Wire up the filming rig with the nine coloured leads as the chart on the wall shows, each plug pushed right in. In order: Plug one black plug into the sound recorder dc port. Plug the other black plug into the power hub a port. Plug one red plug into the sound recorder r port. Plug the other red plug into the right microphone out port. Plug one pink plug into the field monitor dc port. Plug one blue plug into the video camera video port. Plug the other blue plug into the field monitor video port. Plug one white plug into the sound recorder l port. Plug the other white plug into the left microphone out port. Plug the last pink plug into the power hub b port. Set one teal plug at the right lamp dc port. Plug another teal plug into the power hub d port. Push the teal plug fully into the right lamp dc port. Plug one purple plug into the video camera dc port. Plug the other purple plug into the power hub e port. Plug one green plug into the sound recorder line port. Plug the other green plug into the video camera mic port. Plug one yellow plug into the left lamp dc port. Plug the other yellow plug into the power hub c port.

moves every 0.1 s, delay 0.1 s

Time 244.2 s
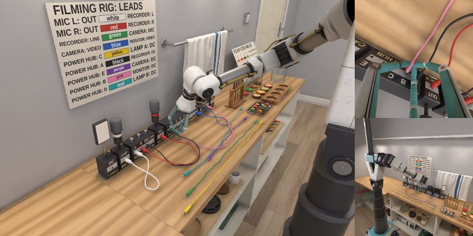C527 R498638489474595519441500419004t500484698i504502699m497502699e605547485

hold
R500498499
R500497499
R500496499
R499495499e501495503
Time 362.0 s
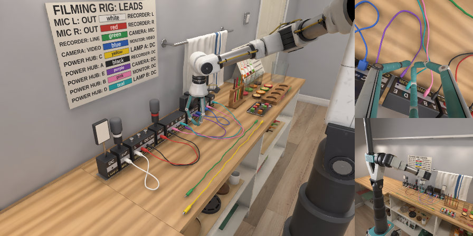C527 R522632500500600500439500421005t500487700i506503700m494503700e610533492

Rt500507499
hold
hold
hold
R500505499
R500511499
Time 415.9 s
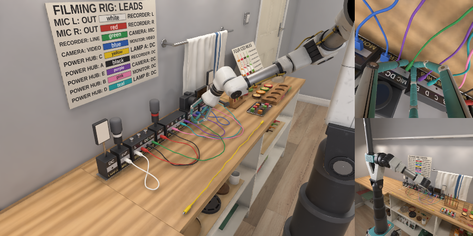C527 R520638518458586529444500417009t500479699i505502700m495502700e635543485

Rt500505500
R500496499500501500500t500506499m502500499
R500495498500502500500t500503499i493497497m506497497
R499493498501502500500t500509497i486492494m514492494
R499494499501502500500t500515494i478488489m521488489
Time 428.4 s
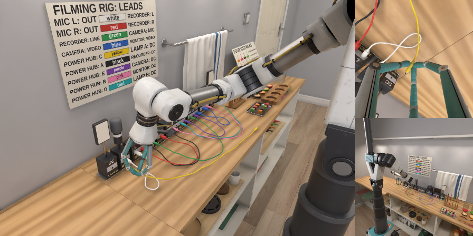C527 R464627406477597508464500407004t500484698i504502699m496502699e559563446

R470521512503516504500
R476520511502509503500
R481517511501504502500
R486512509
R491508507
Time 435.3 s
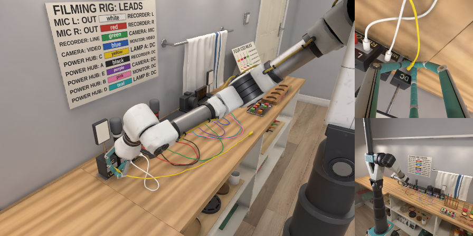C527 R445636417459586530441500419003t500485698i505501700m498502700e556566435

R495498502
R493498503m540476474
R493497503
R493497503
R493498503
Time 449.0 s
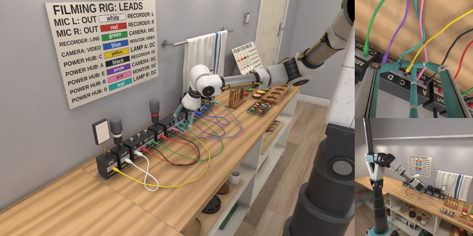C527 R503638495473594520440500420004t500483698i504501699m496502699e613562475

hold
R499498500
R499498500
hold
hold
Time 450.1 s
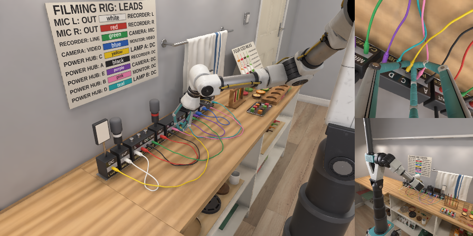C527 R502637496473594520441500420004t500483698i504501699m497501699e613561475

R499494500
hold
R499496500501500501500
hold
hold
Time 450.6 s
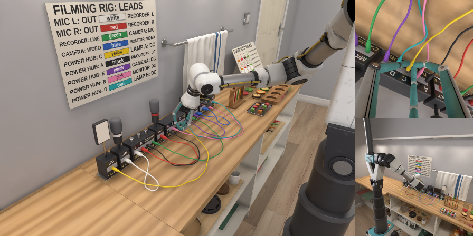C527 R502636496473594520441500419004t500483698i505501699m497501699e612561475

hold
Rt500494500i501502501m497502501
Rt500495499i501502500
Rt500495499
Rt500494501
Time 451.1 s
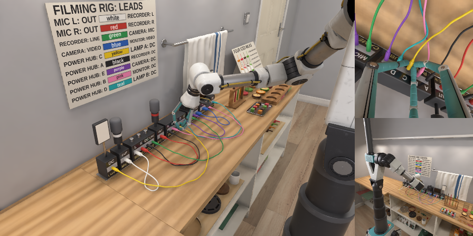C527 R502636496473594521441500419010t500478697i506503700m495503700e612561475

Rt500497501m500501499
Rm500501499
Rt500501500
hold
Rm499500501
hold
Rm500499502
hold
Rm501499500
Rt500499501m501500499
R500499498501499501500t500498501
R501499497502498503500
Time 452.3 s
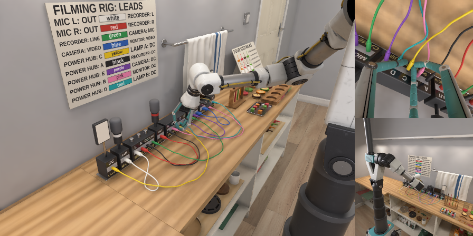C527 R502636496473594521441500419012t500476698i506503699m494503700e613561475

R503501496505497507500
R505502495507496511500
R506503495507496511500
R505502496506497509500t500499500
R503501497504498506500t500498501
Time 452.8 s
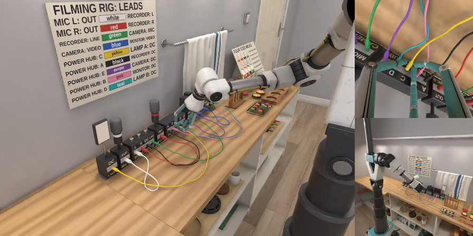C527 R502636495462589526445500417013t500474699i506503699m494503700e621562474

hold
Rt500498501
hold
Rt500498500
hold
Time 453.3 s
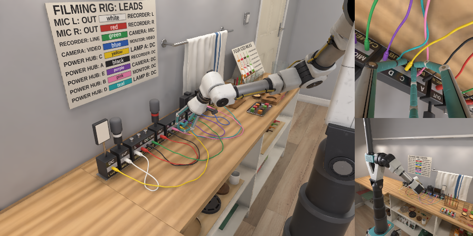C527 R503637495457586528446500416014t500473700i506503699m494503700e624563473

Rt500498499
R500499500
Rt500499499
Rt500499500
Rt500499501
Rt500501502
Rt500503502
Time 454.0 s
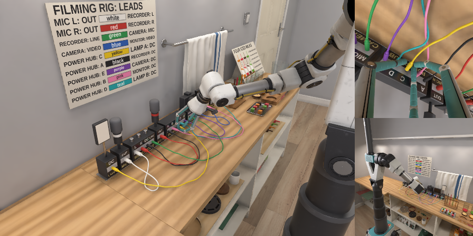C527 R503637495457586528446500416014t500474699i506503699m494503700e624563473

Rt500502501
R501498499t500505499i496498500m504498499
Rt500507499
R501498500
R501499500t500505500
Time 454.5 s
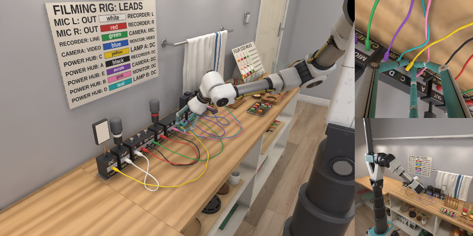C527 R503637495457586528446500416009t500479700i505502700m495502700e625563473

R501498500500501500500t500505498i491496496m509495496
Rt500510496i484491492m516491492
R499497499500503500500t500515494i477487488m523487488
R497496498500504500500
R497496499500505500500
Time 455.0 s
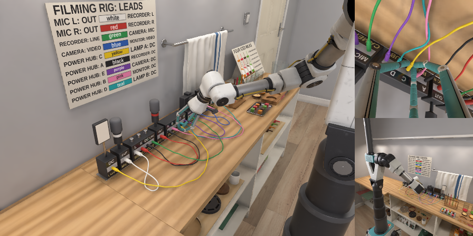C527 R503636496457586529444500417004t500483698i504501699m496502699e624563473

R497496500
hold
R498497500
hold
hold
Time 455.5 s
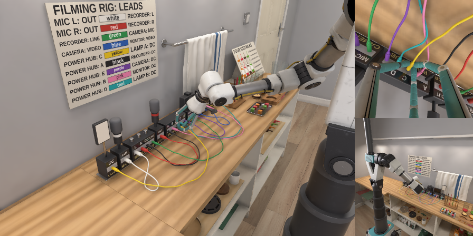C527 R503636496459586530441500419004t500483698i504501699m497502699e623564472

R497497500t500522491i468483482m531482482
R497497501t500529488i461479476m538478476
R495497502t500529488i460478475m539478475
R494497502
R493496502m538477475
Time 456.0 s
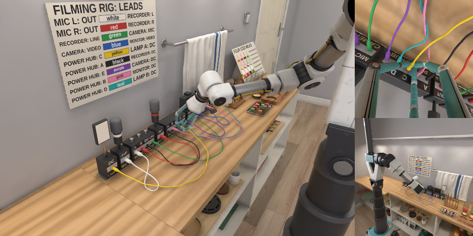C527 R502636496459586530441500419003t500484697i505501699m498502699e622564472

R492496503
hold
R493497503
R494497502i459478474
hold
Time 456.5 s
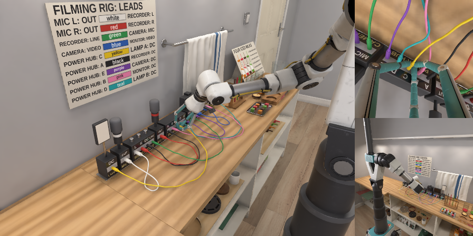C527 R501636497459586530441500419003t500484697i505501699m499502699e621564473

hold
R496497500t500523492i465482480m531481481
R497497500t500518494i470485484m526484485
R499498500t500515495i474487487m523486488
R500498499t500513496i476489489m520488489
R501499499t500512497i478490490m518489491
R501499499t500511497i480490490m517490491
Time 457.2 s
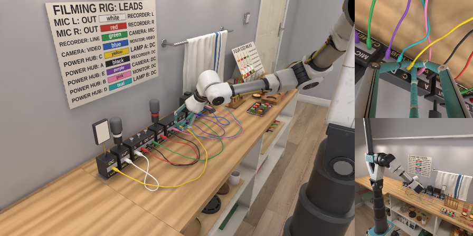C527 R501636497459586530441500419004t500483698i505501700m498502699e621564472

Rt500510497i481491491m516490492
Ri482492492m516491492
Rm515491492
Rt500509498m515491493
Ri483492493
Rt500496500i500502500m497501500
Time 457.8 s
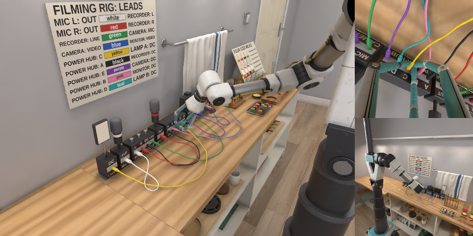C527 R501636497458586530441500419005t500483698i505501700m497502699e622564473

Rt500497499
hold
R501499499t500497500
Rt500497501
Rt500497502
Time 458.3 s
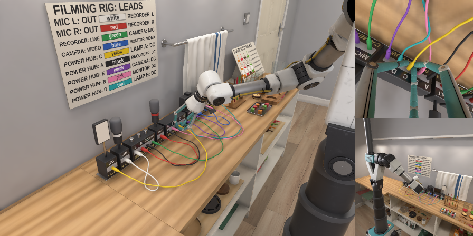C527 R501636497458586530441500419011t500479697i506503700m494504700e622564473

Rm501499499
Rm502499500
Rm503498500
hold
Rm503498499
Rm503498498
Rm501499499
Rm500499499
R500498499
R500496498m500499499
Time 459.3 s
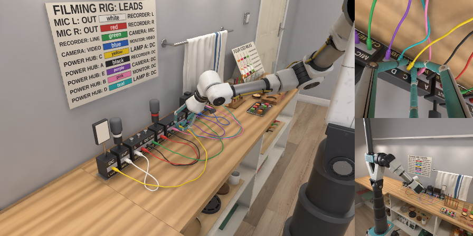C527 R501636497458586530441500419012t500476699i506503700m494503700e622564473

R501493496m500499499
R504488494
R507482492m500501500
R512478490
R517477487t500499500
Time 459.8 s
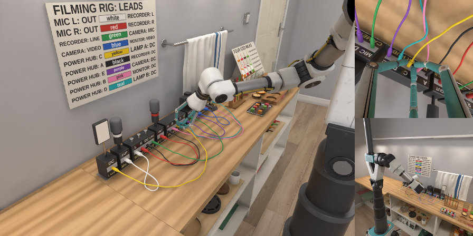C527 R503631495458586530441500419012t500476699i506503700m494503699e623563473

R520476484
R522475483
R518478485
R514483489
R507490493
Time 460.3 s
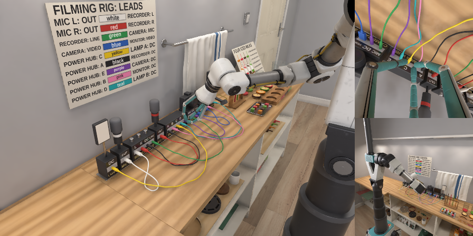C527 R512621488458586530441500419013t500475699i506503700m494503699e632558476

R503495496
hold
hold
R504494497500500499500t500506500i510506499m490506500
R508488494499500497500t500500501i515509499m485509500
R512480490497500496500t500493500i519511500m482511501
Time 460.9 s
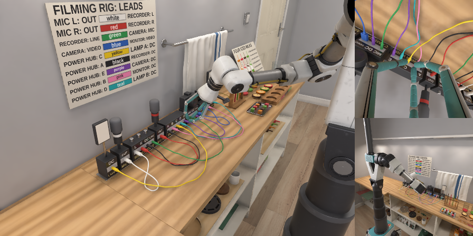C527 R513619487459586530441500419018t500478699i510506699m489506699e633557477

R515475487496500495500t500486500i517510501m483510501
R518472486496500494500t500484499i516509500m484509500
R519471486496500494500t500488500i512507500m488507500
R519471486496500494500
R518471486496500494500
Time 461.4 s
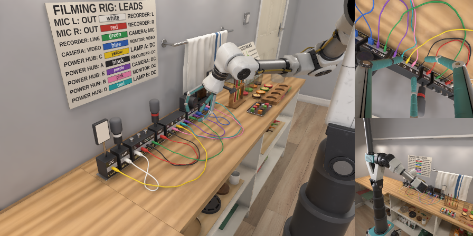C527 R521608482466591525441500419069t500459699i535521700m465521700e635551481

R518471485495500493500
R518471486495500493500
R518471485495500493500
R518472486496500494500
R516476488497500495500
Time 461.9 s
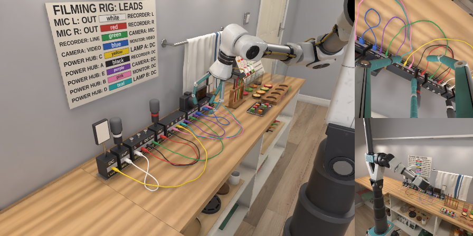C527 R530595475475595518441500419072t500458700i537521700m463521700e635545484

R512482491497500496500
R507489494498500497500
hold
hold
hold
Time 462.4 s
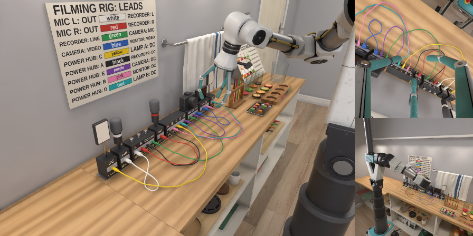C527 R535590473479597515441500419072t500458700i537521700m463521700e634543486

hold
hold
R499499498
R499499497
hold
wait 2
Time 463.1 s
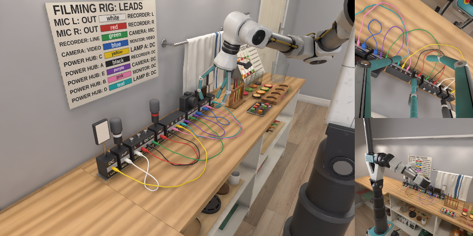C527 R534590472479597515441500419072t500458700i537521700m463521700e634543486

hold
hold
hold
hold
hold
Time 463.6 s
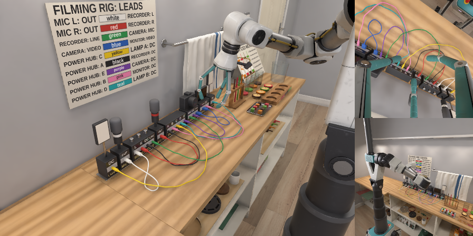C527 R534590472479597515441500419072t500458700i537521700m463521700e634543486

hold
hold
hold
hold
hold
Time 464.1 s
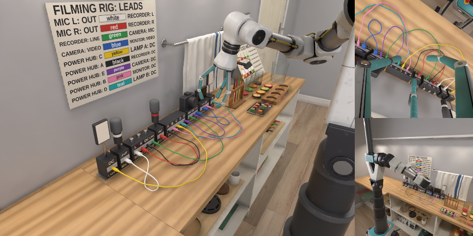C527 R534590472479597515441500419072t500458700i537521700m463521700e634543486

done
